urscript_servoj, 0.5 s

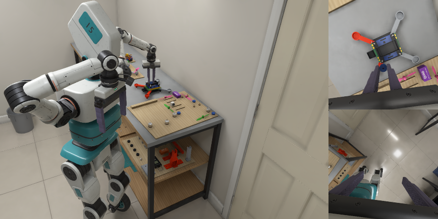R joints 155 42 -113 106 -39 102 -121, 318 -194 403, 0 0 -100, 0 -100 0, 128. L joints 51 141 -97 91 -56 60 70, -12 694 114, 0 0 -100, 75 66 0, 24. Torso joints 396. Base. Camera 881 -875 1020, -37 75 -54, 89 46 3
servoj([2.7108, 0.7416, -1.9698, 1.8532, -0.6891, 1.7717, -2.1094]) # right
rq_move(0) # right
servoj([0.8921, 2.4524, -1.6909, 1.5798, -0.9803, 1.0530, 1.2258]) # left
rq_move(207) # left
set_torso([0.396])
set_base([0.000, 0.000, 0.0000])

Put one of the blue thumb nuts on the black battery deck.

servoj([2.7111, 0.7408, -1.9696, 1.8531, -0.6888, 1.7717, -2.1091]) # right
servoj([0.9045, 2.4404, -1.7086, 1.5451, -0.9759, 1.0572, 1.2058]) # left
rq_move(255) # left
set_base([0.000, 0.000, -0.0003])
